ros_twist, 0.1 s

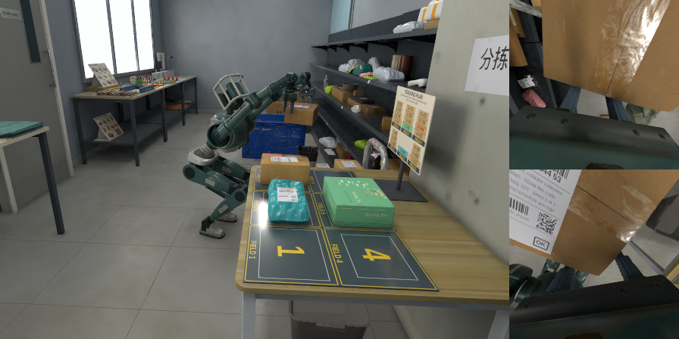R 426 14 944, -4 -3 -100, 70 -72 0, 70. L 512 285 944, 16 4 -99, -99 -3 -16, 44. Base. Camera 885 -2108 1307, -29 90 -34, 95 31 3

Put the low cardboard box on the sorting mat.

right_twist: {linear: {x: 0.000, y: 0.000, z: 0.000}, angular: {x: 0.00, y: 0.00, z: 0.00}}
right_gripper: {position: 0.065}
left_twist: {linear: {x: -0.007, y: 0.002, z: 0.006}, angular: {x: 0.00, y: 0.00, z: 0.00}}
left_gripper: {position: 0.044}
cmd_vel: {linear: {x: 0.000, y: 0.000}, angular: {z: 0.00}}
